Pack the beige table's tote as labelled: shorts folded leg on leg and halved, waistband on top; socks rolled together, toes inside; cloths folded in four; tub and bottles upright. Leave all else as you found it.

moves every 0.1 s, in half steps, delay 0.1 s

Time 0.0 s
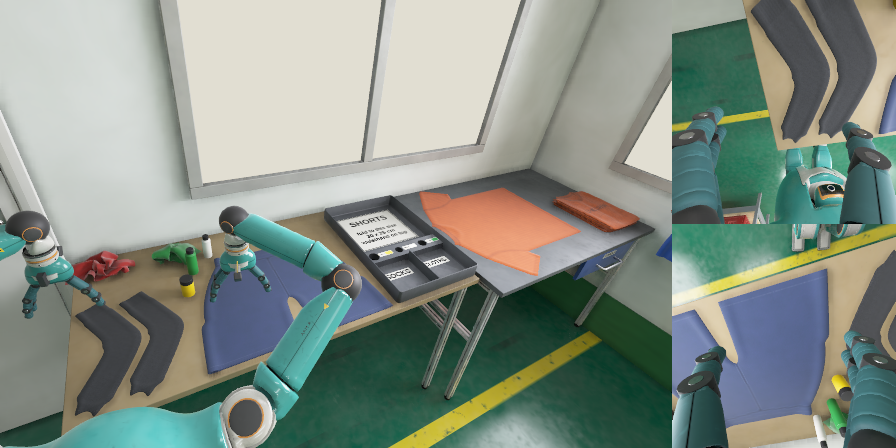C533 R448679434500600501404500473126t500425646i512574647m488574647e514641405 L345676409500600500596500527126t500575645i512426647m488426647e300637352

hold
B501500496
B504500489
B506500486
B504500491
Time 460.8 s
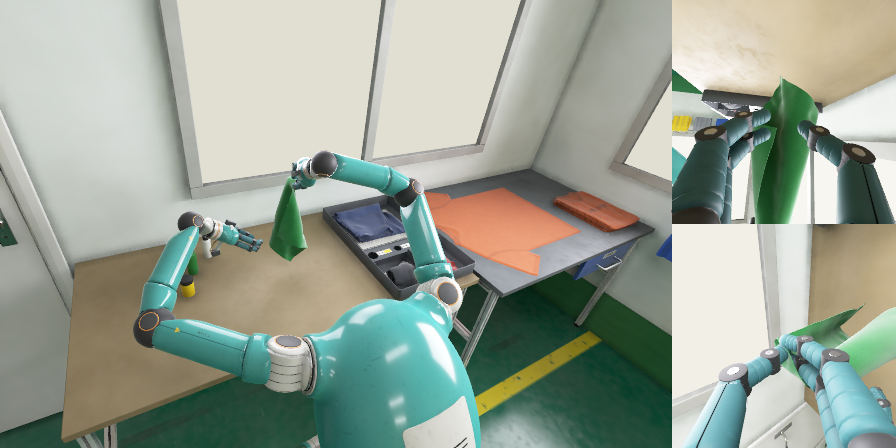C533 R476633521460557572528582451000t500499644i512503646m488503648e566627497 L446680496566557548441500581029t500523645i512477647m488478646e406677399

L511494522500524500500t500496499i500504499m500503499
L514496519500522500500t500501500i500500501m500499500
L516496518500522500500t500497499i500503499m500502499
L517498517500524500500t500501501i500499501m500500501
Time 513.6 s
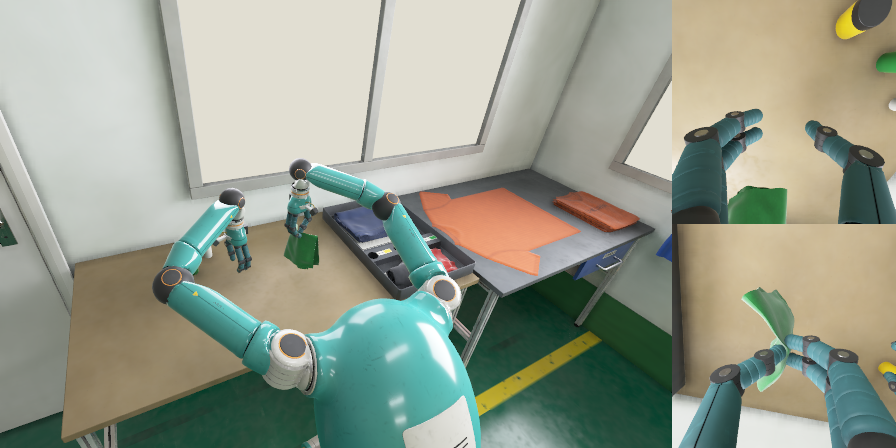C533 R482677506500600500432500427000t500494643i512509645m488508645e552643501 L430693479500600500432500573050t500534646i512467647m488467647e413657410

L447504492500492500500t500504500i500496500m500497500
L447504492500492500500m500497500
L447504492500492500500t500504500i500496500m500496500
L447506492500490500500
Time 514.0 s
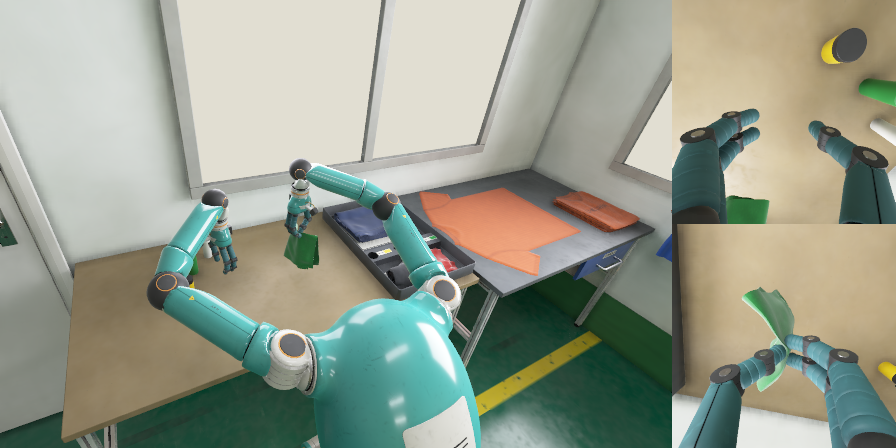C533 R482677506500600500432500427000t500494643i512509645m488508645e552643501 L419694478500600500428500570056t500537646i512464647m488464647e412658407

L448506493500490500500t500504500i500496500m500496500
L447504492501492502500
L447504492501492502500t500504500i500496500m500496500
L447504492500492500500
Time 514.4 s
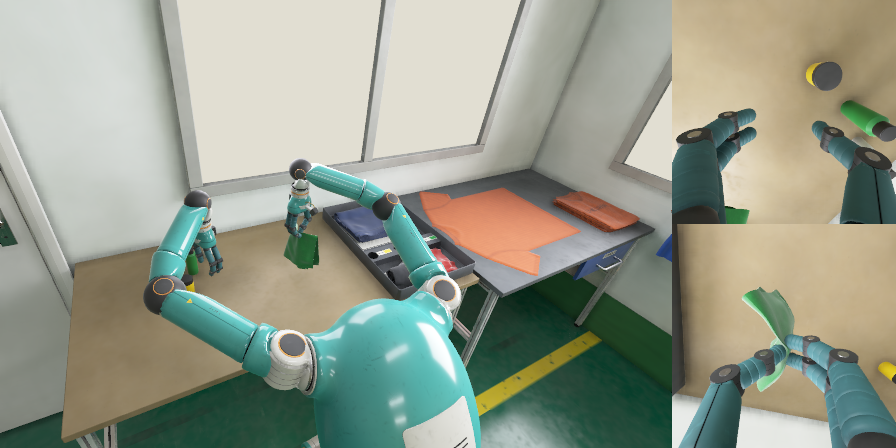C533 R482677506500600500432500427000t500494643i512509645m488508645e552643501 L407695476500600500424500564063t500541646i512461647m488460647e411659405

L447504492500492500500t500504500i500496500m500496500
L449504491498490501500
L450504492498490501500i500497500
L462504496501494502500
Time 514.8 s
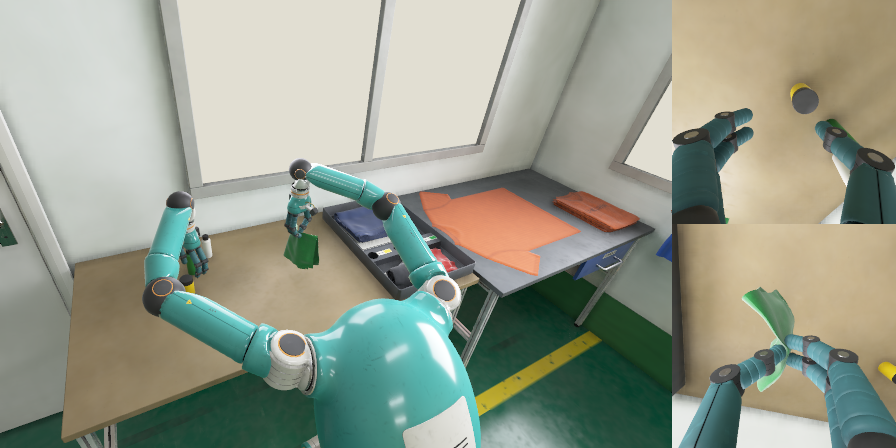C533 R482677506500600500432500427000t500494643i512509645m488508645e552643501 L396696474501600499419501559070t500544646i512457647m488457647e411659405

L478502497m500499500
L490500497500498500500
hold
L501500502
